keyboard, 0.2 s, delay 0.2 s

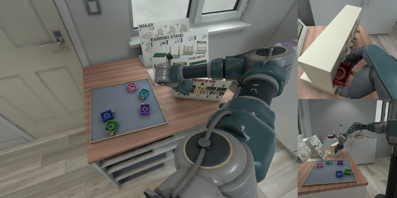R 176 496 532, 6 87 50, 99 0 -13, 45, tips 15 17 125, 24 78 126, 6 77 125, -10 40 65, -22 39 59. Base. Head -50 48. Camera 1421, 0 74 67, 100 0 0

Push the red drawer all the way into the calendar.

> s2 x17 index 0 -1 0 middle 0 -1 0 ring 0 0 -1 little 0 1 -2
